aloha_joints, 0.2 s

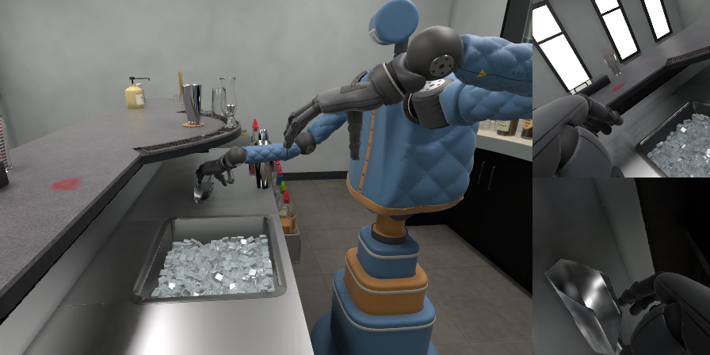R joints 46 3 -29 54 -34 -71 30, 673 -276 864, 2 -62 -78, 97 -17 16, 91, tips 17 -7 123, 28 100 125, 6 101 125, -17 101 121. L joints 65 110 -50 107 131 -53 -19, 393 486 1212, 17 -29 -94, -93 27 -25, 96, tips 17 13 122, 29 -106 123, 6 -107 125, -18 -107 121. Torso joints 405. Camera 540 1063 1360, -7 -94 -34, -100 8 -1
[1.136, 1.928, -0.869, 1.869, 2.293, -0.932, -0.335, 1.00, 0.017, 0.013, 0.122, 0.029, -0.106, 0.123, 0.006, -0.107, 0.125, -0.018, -0.107, 0.121, 0.802, 0.051, -0.515, 0.951, -0.592, -1.248, 0.530, 0.95, 0.017, -0.007, 0.123, 0.028, 0.100, 0.125, 0.006, 0.101, 0.125, -0.017, 0.101, 0.121, 0.405]

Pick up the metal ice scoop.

[1.136, 1.928, -0.869, 1.869, 2.293, -0.932, -0.335, 1.00, 0.017, 0.013, 0.122, 0.029, -0.106, 0.123, 0.006, -0.107, 0.125, -0.018, -0.107, 0.121, 0.847, 0.020, -0.511, 0.859, -0.587, -1.175, 0.574, 0.95, 0.016, -0.008, 0.124, 0.029, 0.100, 0.125, 0.006, 0.101, 0.125, -0.017, 0.101, 0.121, 0.405]
